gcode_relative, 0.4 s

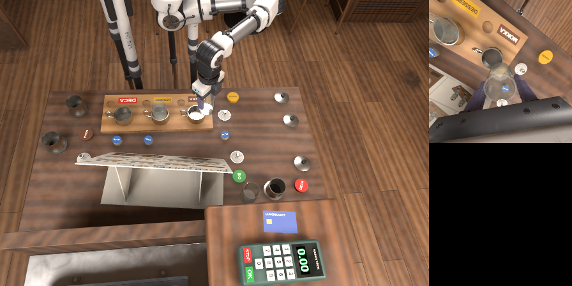R 571 -23 149, 2 1 -100, -34 94 0, 58. Base. Camera 1060 -339 973, -36 28 -89, 49 87 7

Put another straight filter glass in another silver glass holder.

G91 G1 X-19.1 Y-20.5 Z-11.7 A0.0 B0.0 C0.0 S53.0
